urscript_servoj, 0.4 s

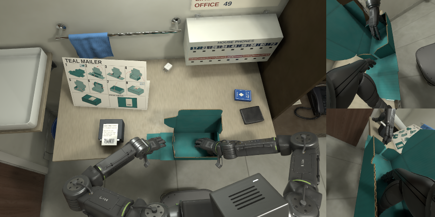R joints 62 38 -113 110 20 -37 53, 377 -47 816, -1 -3 -100, 59 81 -3, 81, tips 13 -11 103, 18 89 104, 3 90 105, -11 90 102, -23 87 86. L joints 45 65 -82 113 63 -43 -11, 380 222 853, -9 18 -98, -47 86 20, 81, tips 13 31 89, 18 -110 90, 4 -111 91, -10 -111 88, -26 -105 69. Torso joints 815. Base. Camera 110 182 2052, 39 -2 -92, -7 -100 -1
servoj([1.0735, 0.6628, -1.9656, 1.9143, 0.3529, -0.6434, 0.9181]) # right
rq_move(0) # right
set_thumb([0.013, -0.011, 0.103]) # right
set_index([0.018, 0.089, 0.104]) # right
set_middle([0.003, 0.090, 0.105]) # right
set_ring([-0.011, 0.090, 0.102]) # right
set_little([-0.023, 0.087, 0.086]) # right
servoj([0.7892, 1.1346, -1.4304, 1.9780, 1.1056, -0.7561, -0.1936]) # left
rq_move(0) # left
set_thumb([0.013, 0.031, 0.089]) # left
set_index([0.018, -0.110, 0.090]) # left
set_middle([0.004, -0.111, 0.091]) # left
set_ring([-0.010, -0.111, 0.088]) # left
set_little([-0.026, -0.105, 0.069]) # left
set_torso([0.815])
set_base([0.000, 0.000, 0.0000])

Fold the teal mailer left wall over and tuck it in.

servoj([1.0876, 0.6381, -1.9880, 1.8845, 0.4033, -0.6477, 0.9021]) # right
set_index([0.018, 0.089, 0.105]) # right
set_middle([0.002, 0.088, 0.108]) # right
set_little([-0.024, 0.088, 0.086]) # right
servoj([0.7812, 1.1559, -1.4265, 1.9930, 1.0971, -0.7526, -0.1661]) # left
set_thumb([0.012, 0.030, 0.089]) # left
set_index([0.017, -0.110, 0.090]) # left
set_middle([0.003, -0.111, 0.090]) # left
set_ring([-0.011, -0.111, 0.088]) # left
set_little([-0.025, -0.106, 0.069]) # left
